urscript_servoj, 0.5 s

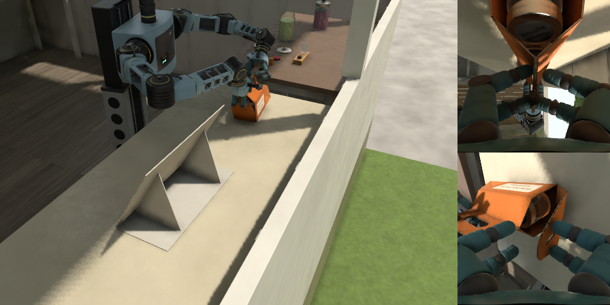R joints 87 49 -88 106 -73 60 -34, 472 -60 123, 4 58 -82, -6 -81 -58, 40, tips 19 -28 112, 19 28 112, -19 28 112, -19 -28 113. L joints 69 52 -70 97 -57 63 28, 482 69 142, -6 -81 -58, 100 -8 1, 9, tips 19 17 111, 19 -8 122, -19 -7 107, -19 7 106. Torso joints 624. Base. Camera 780 -1515 905, -20 79 -58, 97 25 1
servoj([1.5183, 0.8606, -1.5325, 1.8506, -1.2759, 1.0473, -0.5937]) # right
rq_move(164) # right
set_thumb([0.019, -0.028, 0.112]) # right
set_index([0.019, 0.028, 0.112]) # right
set_middle([-0.019, 0.028, 0.112]) # right
set_ring([-0.019, -0.028, 0.113]) # right
servoj([1.2006, 0.8990, -1.2203, 1.6921, -0.9878, 1.0940, 0.4899]) # left
rq_move(233) # left
set_thumb([0.019, 0.017, 0.111]) # left
set_index([0.019, -0.008, 0.122]) # left
set_middle([-0.019, -0.007, 0.107]) # left
set_ring([-0.019, 0.007, 0.106]) # left
set_torso([0.624])
set_base([0.000, 0.000, 0.0000])

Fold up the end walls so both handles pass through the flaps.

servoj([1.5177, 0.8336, -1.5220, 1.8439, -1.2748, 1.0299, -0.5751]) # right
set_index([0.019, 0.028, 0.113]) # right
set_middle([-0.019, 0.028, 0.113]) # right
servoj([1.1931, 0.8980, -1.2207, 1.6847, -0.9809, 1.0961, 0.4831]) # left
rq_move(234) # left
set_thumb([0.019, 0.017, 0.110]) # left
set_middle([-0.019, 0.005, 0.095]) # left
set_ring([-0.019, -0.005, 0.095]) # left
set_base([0.000, 0.000, -0.0001])
